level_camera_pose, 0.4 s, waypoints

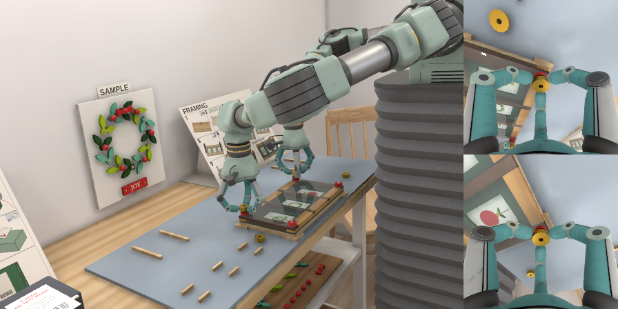R 157 437 1198, 0 100 0, 2 0 100, 29, tips 0 -22 132, 19 12 133, -19 11 132. L -9 438 974, -1 100 0, -97 0 -24, 29, tips 0 22 133, 20 -11 133, -20 -11 133. Base. Camera 492, -3 28 96, 100 9 0
R539609550500600500502500600029t500500500i500500500m500500500 L498609493499600500403500476029t500500500i500500500m500500500 B500500500

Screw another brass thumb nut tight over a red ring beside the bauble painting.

R539609550500600500416500554029 L498609493500600500470500405029
